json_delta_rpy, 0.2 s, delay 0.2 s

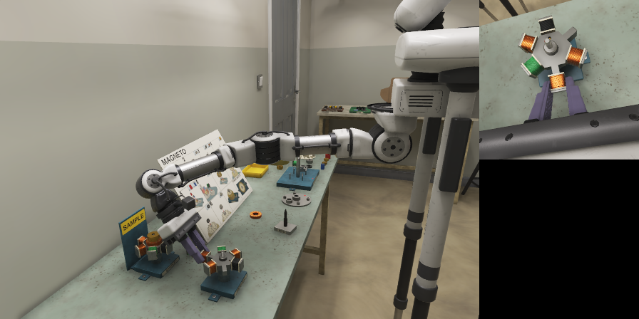R 663 400 72, -59 -1 -81, 0 100 0, 21. Base. Camera 295 989 551, 37 -87 -31, -92 -38 -4

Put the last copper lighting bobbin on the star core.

{"arm": {"position": {"x": -4.0, "y": 0.6, "z": 0.1}, "grip": 0.00}}
